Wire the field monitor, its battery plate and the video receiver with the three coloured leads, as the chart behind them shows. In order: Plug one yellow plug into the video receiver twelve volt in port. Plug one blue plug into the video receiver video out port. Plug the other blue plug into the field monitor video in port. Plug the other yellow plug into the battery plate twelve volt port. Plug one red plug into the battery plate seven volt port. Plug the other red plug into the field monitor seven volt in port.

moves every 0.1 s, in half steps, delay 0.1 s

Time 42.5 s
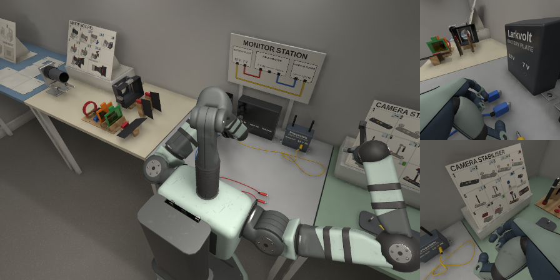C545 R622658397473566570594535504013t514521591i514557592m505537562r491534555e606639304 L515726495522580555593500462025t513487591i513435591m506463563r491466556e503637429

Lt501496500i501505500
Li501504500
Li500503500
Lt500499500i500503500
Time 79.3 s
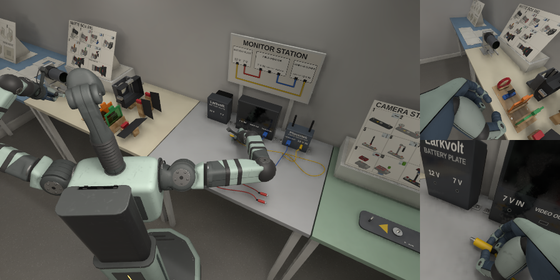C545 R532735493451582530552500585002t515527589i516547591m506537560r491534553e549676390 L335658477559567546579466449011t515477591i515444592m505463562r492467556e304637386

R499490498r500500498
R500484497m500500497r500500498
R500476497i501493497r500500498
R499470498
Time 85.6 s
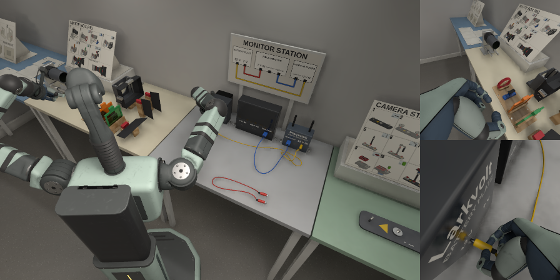C545 R498726524477569569564564457002t514527590i515547592m506538553r491536547e505651445 L335658476559567546579466449011t515477591i515444592m505463562r492467556e304637386

R504498505
hold
hold
Rt502510496i502490494
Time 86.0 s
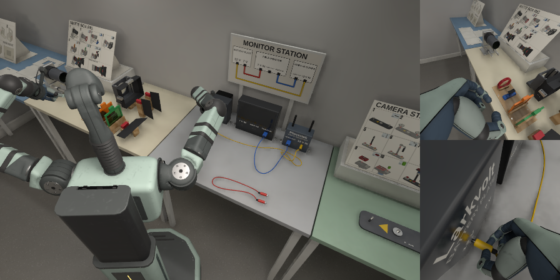C545 R498726524477569569564564457002t514527590i515547592m506538553r491536547e505651445 L335658476559567546579466449011t515477591i515444592m505463562r492467556e304637386

Rt503517491i503484489m500500501r500500501
R505498503t504522487i504480484
R505498506t504522486i504479483m499500500r501500500
R506498508t505523486i505478483m500500499r500500499
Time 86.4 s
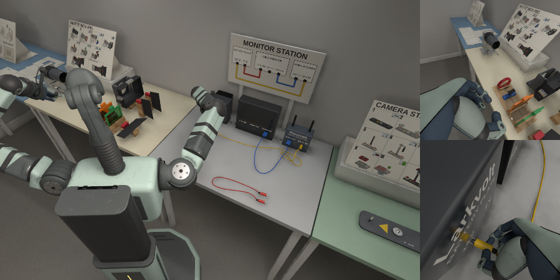C545 R498726525477569569564564457002t514528590i516547592m505538554r491536548e505651446 L335658476559567546579466449011t515477591i515444592m505463562r492467556e304637386

R508498509
R509498511
R510498512
R510498515
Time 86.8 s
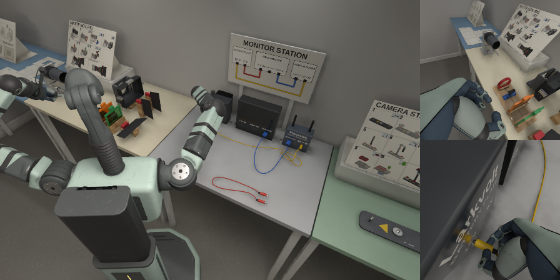C545 R498726525477569568564564457001t513529590i515547592m506538553r491536547e504652446 L334658476559566546579466449011t515477591i515444592m505463562r492467556e304637386

R511498517
R510498515
R511496514
R513496515
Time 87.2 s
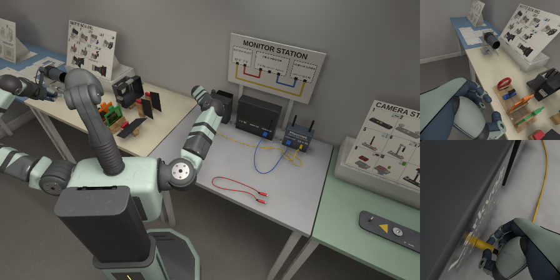C545 R499726526477570568564563456001t512529590i515547592m506538553r491536547e503652447 L334658476559566546579466449011t515477591i515444592m505463562r492467556e304637386

hold
R513496515
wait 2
R509498511t505517490i504482487
R507498505t502506497i502493496
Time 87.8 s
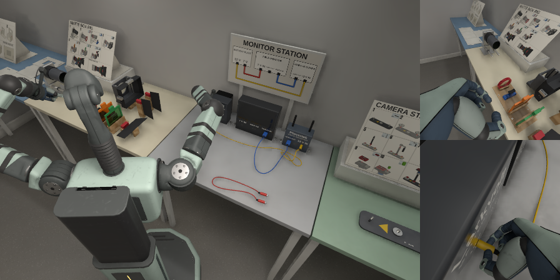C545 R499726527477570568564563456000t511529589i515548592m506538553r491536547e503653447 L334658476559566546579466449011t515477591i515444592m505463562r492467556e304637386

R504496502t500499500i500500501
R503496497i499501500
R504490486t501499500i500501500
R508480475i500501499
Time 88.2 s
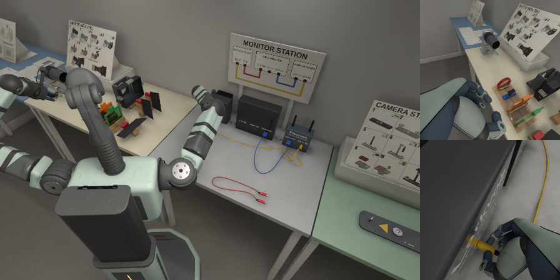C545 R499725526477569569564564457003t510527590i515549593m506538553r491536547e505651446 L335659477559567546579466449011t515477591i515444592m505463562r492467556e304637386

R515472462t500497500i499503500
R520468449t501494501i499507499m500499504r500499504
R528470430497506500500t502494501i499508500m500498506r500498505
R537474413495512497500i500505499m500499507r500498506
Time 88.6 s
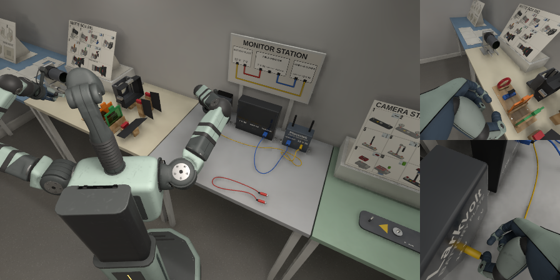C545 R503719517478569569564564456009t511523590i515554592m506537555r491535549e514645438 L335658477559567546579466449011t515477591i515444592m505463562r492467556e304637386

R540482407489520493500t502499500i500502500m500500505r500499504e527462460
R538488411485528492500m500501503r500500503e500450472
R536492415482532491500m500501502e485450479
R536494415482534491500e479452481
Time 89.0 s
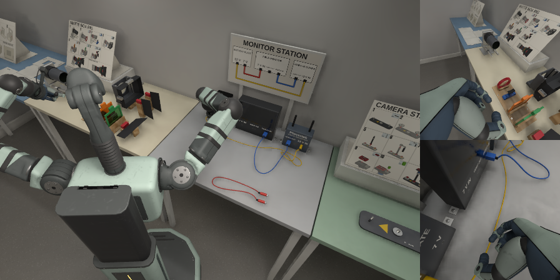C545 R511716497493575565558556441013t514521590i514557592m506536561r491534554e517636430 L335658476559567546579466449011t515477591i515444592m505463562r492467556e304637386

R538494417484534490500e475454482
R536494418484532490500e472456485
R538496417482532491500r500500501e479468487
R538498417482532491500e485476489
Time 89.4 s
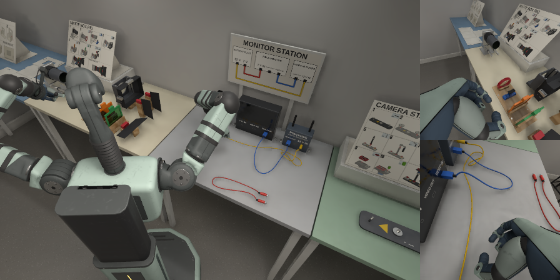C545 R520716479514583554544544422013t514521590i514557592m506537562r491534555e513627425 L335658477559567546579466449011t515477591i515444592m505463562r492467556e304637386

R536500418482532491500e488482492
R537500420484532490500e486486493
R539502418484534490500e491490495
R537504420482534491500e497496497
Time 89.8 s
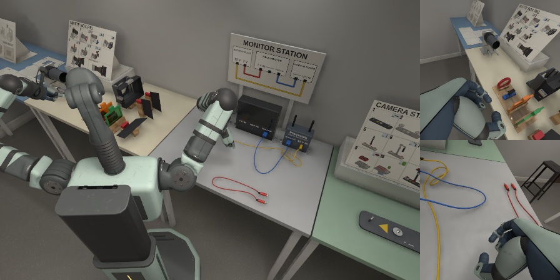C545 R529716460532587538525531408013t514521590i514557592m506537562r491534556e511623422 L335658477559567546579466449011t515477591i515444592m505463562r492467556e304637386

R537508420482532491500e496496501
R539510418484532490500e498500501
R537508420484532490500
R537510420482532491500e511510504
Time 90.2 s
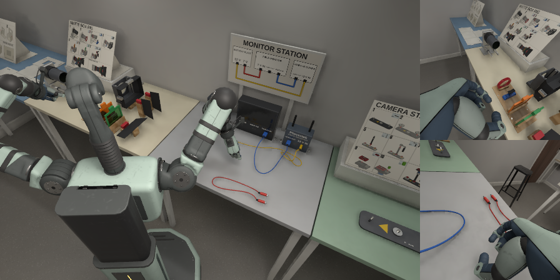C545 R537718442545588517502518402013t514521590i514557592m506537562r491534556e512623422 L335658477559567546579466449011t515477591i515444592m505463562r492467556e304637386

R540514420485532492500e506512508
R539516418484532490500
R539514416484532490500
R542514416485530492500
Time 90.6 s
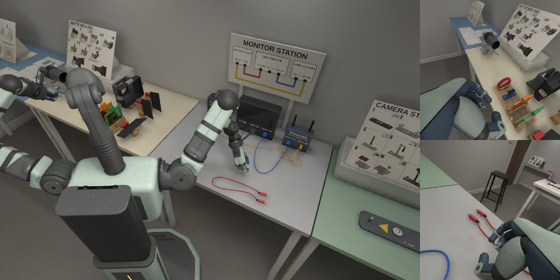C545 R546721423552585494479506403013t514521590i514557592m506537562r491534556e516627422 L335658477559567546579466449011t515477591i515444592m505463562r492467556e304637386

R543520417488524495500
R541524422492516496500
R532526445
R520526471499502498500
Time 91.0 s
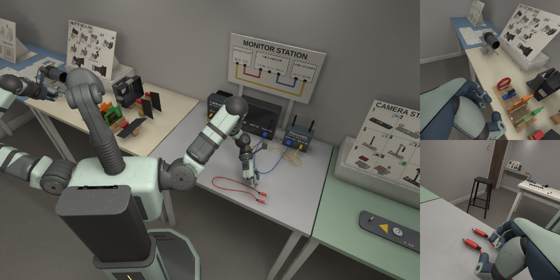C545 R555726405553582479463500407013t514521590i514557592m506537562r491534556e524632419 L335658477559567546579466449011t515477591i515444592m505463562r492467556e304637386

R510516490
R503504497
R499500498
hold
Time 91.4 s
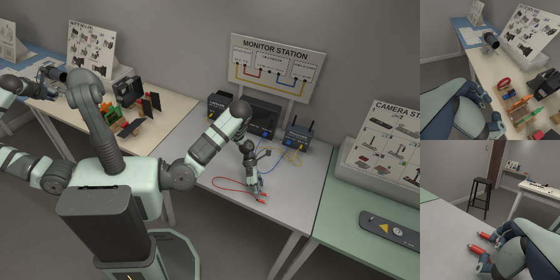C545 R557729403553582478463500407013t514521590i514557592m506537562r491534556e525634419 L335658477559567546579466449011t515477591i515444592m505463562r492467556e304637386

R500502497
R505512493
R508524488
R507528489502498499500
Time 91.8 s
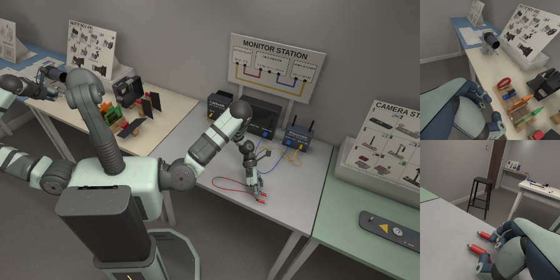C545 R557731403553582478463500407013t514521590i514557592m506537562r491534556e526636420 L335658477559567546579466449011t515477591i515444592m505463562r492467556e304637386

R503526495
R500520497
R499514498
hold
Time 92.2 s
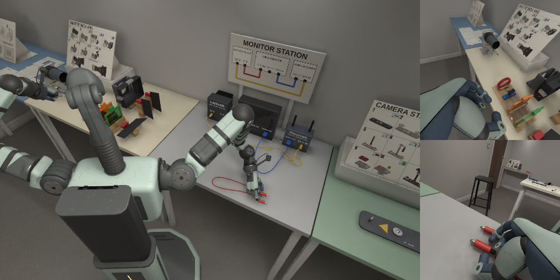C545 R558736402554582479464500407013t514521590i515557592m506537562r491534556e528639421 L335658477559567546579466449011t515477591i515444592m505463562r492467556e304637386

R502504499501500502500r501500500
hold
Rt501501500i500498500
Rt501505500i500495500
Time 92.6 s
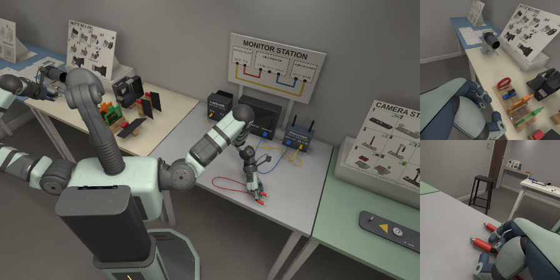C545 R558736402553582479464500407013t514521590i515557592m506537562r492534556e528639421 L335658476559567546579466449011t515477591i515444592m505463562r492467556e304637386

R500502500
Ri500495500
Rt500502500i501495500
Rt500502500i501495500
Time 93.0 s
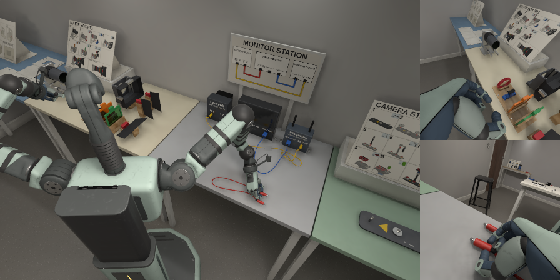C545 R558736402553582479464500407006t515526590i515551592m506537562r492534556e528639421 L335658477559567546579466449011t515477591i515444592m505463562r492467556e304637386

Rt500502500i501495500
Rt500499500i500498499
Rt500503498i500495497m500500499r500500499
Rt501508496i502492495m500500497r500500497
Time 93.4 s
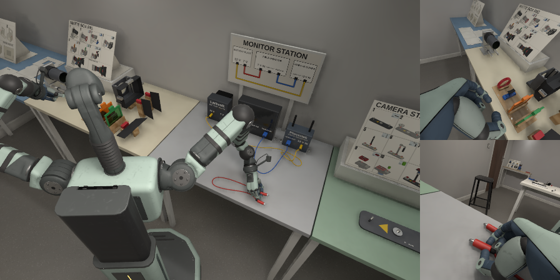C545 R558736402553582479464500407004t515526591i515548592m506537562r492534556e528639421 L335658477559567546579466449011t515477591i515444592m505463562r492467556e304637386

Rt501509496i502491495
R500500500i501492496m500500497
R500496500m500500497r500500498
R500486500r500500498
